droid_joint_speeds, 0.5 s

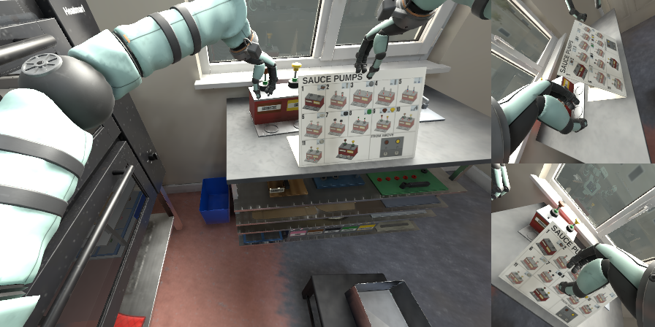R joints 121 40 -83 37 124 -83 34, 725 -136 321, -1 -1 -100, 97 25 -1, 27, tips 13 19 104, 20 59 105, 5 59 105. L joints 116 44 -82 54 126 -74 23, 695 103 269, -1 -2 -100, -83 55 0, 27, tips 12 -19 104, 20 -59 105, 6 -59 105. Torso joints 181. Base. Head 13 31. Camera 193 31 483, 70 19 -69, 22 -97 -4

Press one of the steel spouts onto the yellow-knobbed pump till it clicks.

[0.01, -0.03, 0.00, -0.02, 0.00, -0.01, 0.01, 0.66, 0.000, 0.000, 0.000, 0.000, 0.000, 0.000, 0.000, 0.000, 0.000, -0.01, 0.03, 0.01, 0.02, 0.00, 0.01, -0.01, 0.66, 0.000, 0.000, 0.000, 0.000, 0.000, 0.000, 0.000, 0.000, 0.000, 0.000, -0.019, -0.220, -0.221, 0.00, 0.00]
